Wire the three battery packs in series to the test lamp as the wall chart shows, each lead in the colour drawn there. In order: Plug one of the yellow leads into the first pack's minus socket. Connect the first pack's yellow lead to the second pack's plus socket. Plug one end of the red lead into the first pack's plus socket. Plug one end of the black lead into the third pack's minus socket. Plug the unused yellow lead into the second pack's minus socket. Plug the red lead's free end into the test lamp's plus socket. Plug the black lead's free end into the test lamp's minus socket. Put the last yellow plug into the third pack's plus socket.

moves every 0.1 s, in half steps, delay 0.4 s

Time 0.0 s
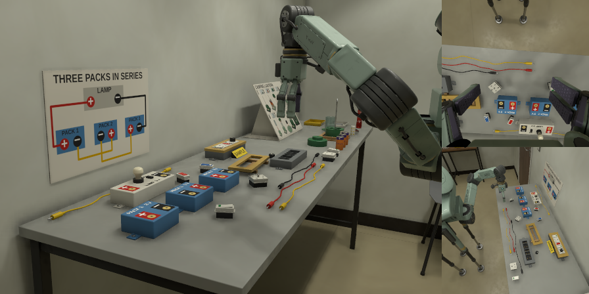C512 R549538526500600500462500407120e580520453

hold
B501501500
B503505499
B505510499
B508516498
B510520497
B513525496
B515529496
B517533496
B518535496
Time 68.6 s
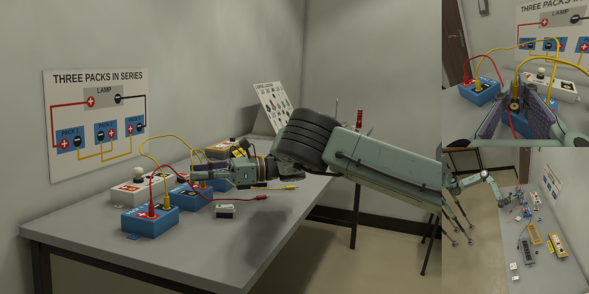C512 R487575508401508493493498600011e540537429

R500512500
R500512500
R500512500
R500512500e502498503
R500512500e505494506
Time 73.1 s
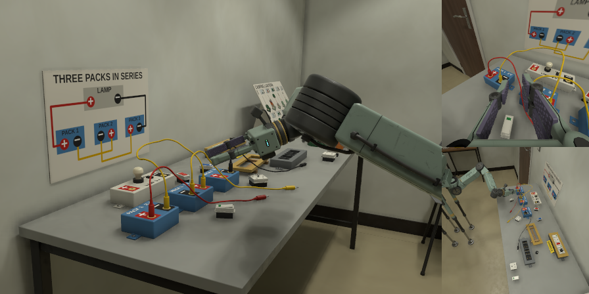C512 R501561496410542489487498599025e542522417

R495502434504494472500
R497502460502496483500
R498502481
R500502493500498497500
hold
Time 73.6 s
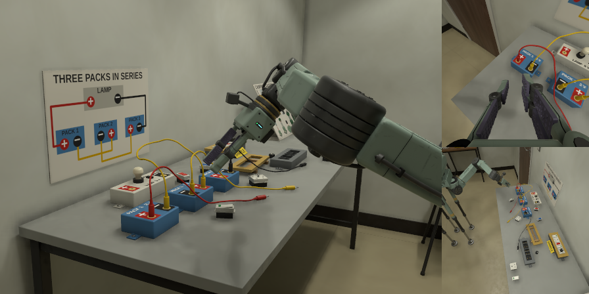C512 R500558469436576489481498598025e539521387

hold
hold
B500498500
B501494500
B501490500
B502487500
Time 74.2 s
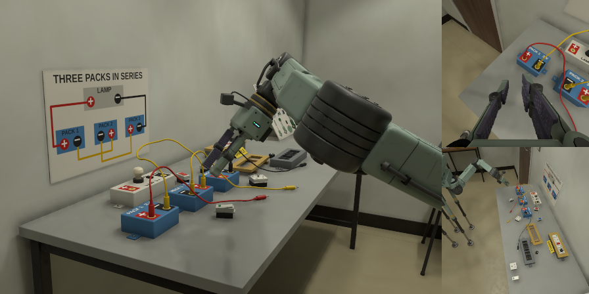C512 R500559465441580489479498598025e539523383

B502483500
B503479500
B503475501
B504471501
B504469500
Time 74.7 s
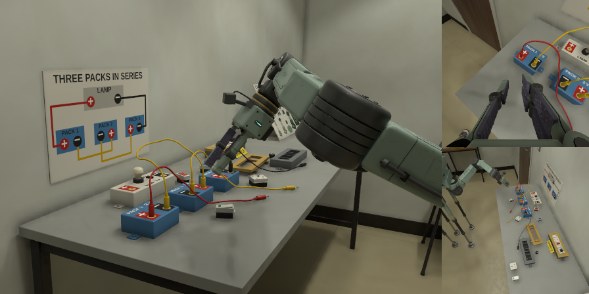C512 R501558470441580489479498598025e541523386

B505466500
B505464500
B505461501
B505459501
B506458501
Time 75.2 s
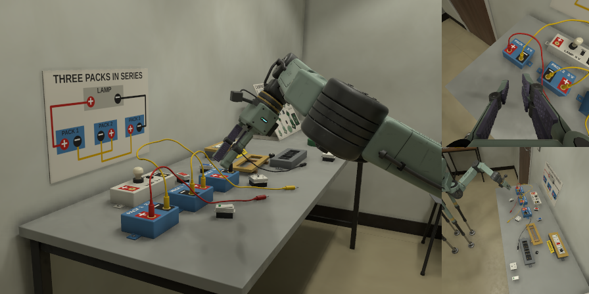C512 R506559484441580489479498598025e545523399

B506457500
R498500501 B506456500
B506455500
B506455501
B506455501
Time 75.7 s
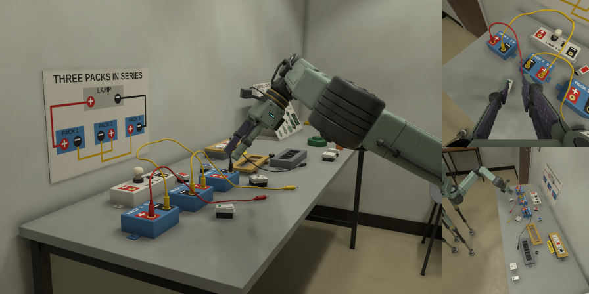C512 R512558504441580489479498598025e552523419

B505457500
B505457500
B506458501
B506459501
B505462500
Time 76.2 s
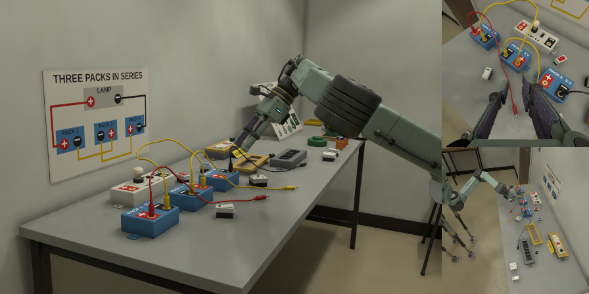C512 R520558527441580489479498598025e559523442

B504464500
B504468500
B504470501
B504473501
B503475500
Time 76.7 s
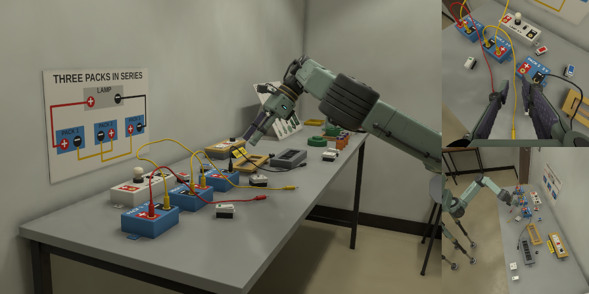C512 R527558547441580488479498598025e567523463

B503479500
B502484500
B502488500
B501492500
B501496500
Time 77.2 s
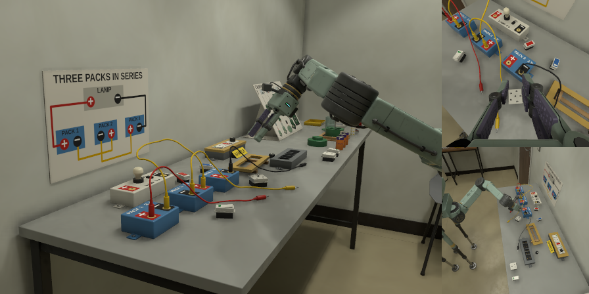C512 R531558561441580488479498598025e572523478

hold
hold
hold
hold
R502504486502498493500
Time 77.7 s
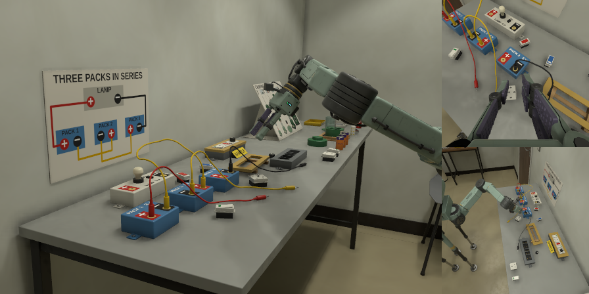C512 R533558566441580488478498598025e573523484

R505506466504496485500
R508510434506494471500
R513516410509490458500
R514530405511486452500
R511542412513484450500e515530426
R512552426515482454500e518524434
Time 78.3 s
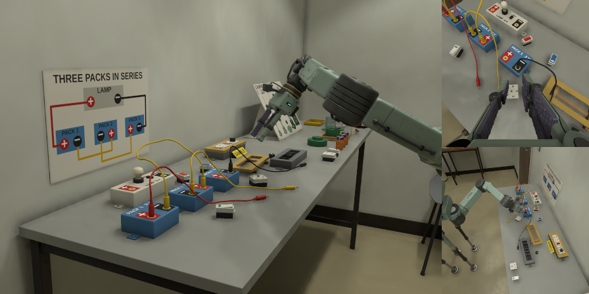C512 R533559563445583489477498597025e573524481

R515558436516482455500e520520440
R512560449514482462500e514528449
R506556461511486472500e507538462
R499544476508492484500
R494530489502496493500
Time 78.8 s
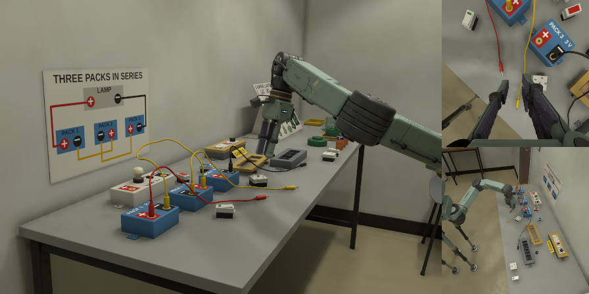C512 R536568540484599495465499594025e576532461

R496514495
hold
hold
hold
R492504496
